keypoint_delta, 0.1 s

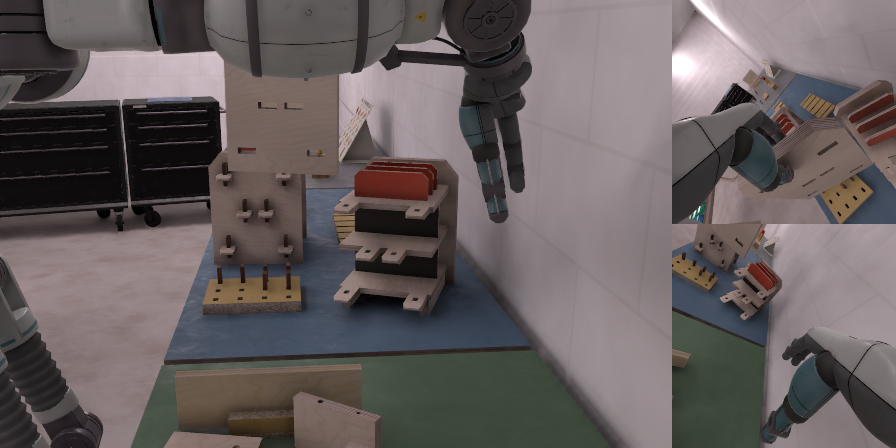R 195 181 797, 20 98 -3, 30 -3 95, 112, tips 21 -8 153, 34 124 155, 9 124 154. L -107 11 1392, -21 98 3, -14 0 -99, 19, tips 20 -38 153, 34 -77 154, 9 -78 154. Base. Camera 565, 0 26 96, 100 1 0

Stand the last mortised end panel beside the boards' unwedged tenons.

R499499500502499504500499496t500500500i500500500m500501500 L513513447504500516501500486t501471490i498513495m499516493 B500500500
